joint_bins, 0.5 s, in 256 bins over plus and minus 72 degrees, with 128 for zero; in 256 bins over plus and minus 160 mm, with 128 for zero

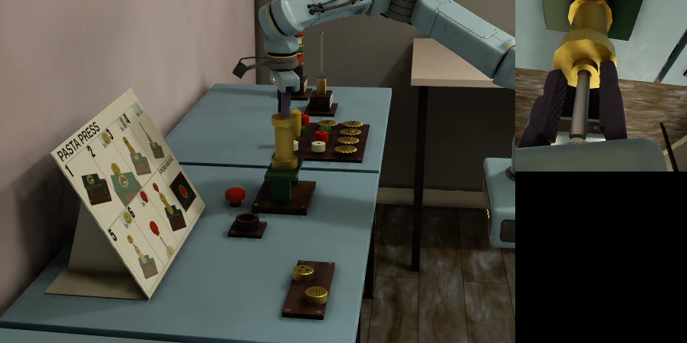R joints 38 64 82 87 147 -101 55, 625 10 212, 0 0 -100, 37 -93 0, 31. Torso joints 499. Camera 332 1792 727, 18 -92 -34, -98 -19 -2

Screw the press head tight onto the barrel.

124 147 152 124 124 97 43 110 127
